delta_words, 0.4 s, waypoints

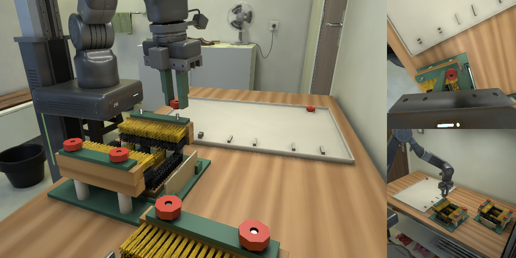R -37 156 532, 6 100 8, 79 0 -62, 27. Base. Camera 301, 0 38 92, 100 1 0

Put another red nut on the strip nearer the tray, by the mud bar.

R right 1 away 1 tipaway 0 close 12 B500500500
